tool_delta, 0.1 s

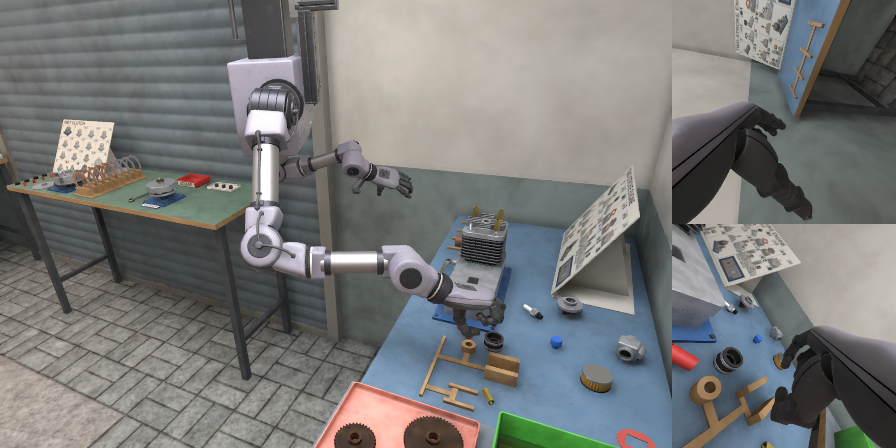R 289 611 744, 36 90 -24, 93 -34 13, 14, tips 15 26 108, 23 67 110, 5 43 74, -11 40 66, -27 37 59. L 187 597 1547, 30 74 61, -93 8 36, 96, tips 15 12 123, 26 -105 124, 5 -106 125, -16 -106 122, -40 -102 103. Base. Camera 707, -2 42 91, 100 6 0

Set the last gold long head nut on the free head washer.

R474484524513508510501t500500500i500500500m500500500r500500500l500500500 L500500500
